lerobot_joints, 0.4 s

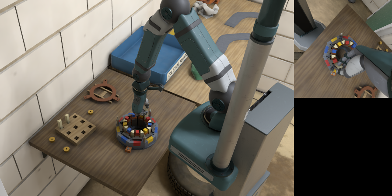R joints -6 39 127 12 -92, 423 1 123, 11 -59 -80, -9 79 -60, 8, tips 15 32 125, 25 54 125, 6 55 125. Torso joints 789. Base. Camera -300 812 1214, 48 -55 -68, -72 -70 5
{"j1.pos": -5.7, "j2.pos": 39.0, "j3.pos": 126.7, "j4.pos": 12.2, "j5.pos": -92.4, "grip.pos": 8, "thumb_x.pos": 15.1, "thumb_y.pos": 32.1, "thumb_z.pos": 124.7, "index_x.pos": 24.6, "index_y.pos": 54.3, "index_z.pos": 125.4, "middle_x.pos": 6.2, "middle_y.pos": 55.1, "middle_z.pos": 125.3, "t1.pos": 788.7, "forward.pos": 0.0, "left.pos": 0.0, "turn_left.pos": 0.0}

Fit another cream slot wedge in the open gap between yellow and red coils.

{"j1.pos": -6.0, "j2.pos": 41.3, "j3.pos": 126.1, "j4.pos": 10.6, "j5.pos": -92.4, "grip.pos": 0, "thumb_x.pos": 15.2, "thumb_y.pos": 35.3, "thumb_z.pos": 123.7, "index_x.pos": 23.8, "index_y.pos": 51.8, "index_z.pos": 125.2, "middle_x.pos": 6.1, "middle_y.pos": 53.5, "middle_z.pos": 124.9, "t1.pos": 788.6, "forward.pos": -0.1, "left.pos": 0.0, "turn_left.pos": 0.0}
